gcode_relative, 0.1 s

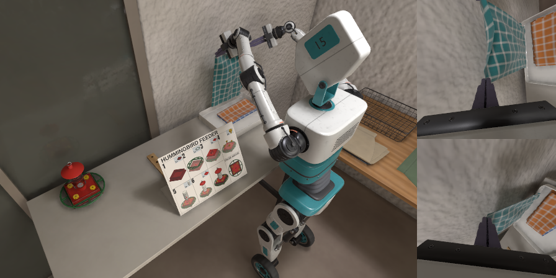R 732 -265 406, 67 54 -50, -60 1 -80, 2. L 736 -26 429, 74 -10 -67, -67 1 -74, 2. Base. Camera -314 923 1120, 56 -46 -69, -64 -77 0

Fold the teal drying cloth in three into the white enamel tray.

T1 G91 G1 X0.0 Y0.0 Z0.0 A0.0 B0.0 C0.0 S0.0
T2 G91 G1 X0.0 Y0.0 Z0.0 A0.0 B0.0 C0.0 S0.0
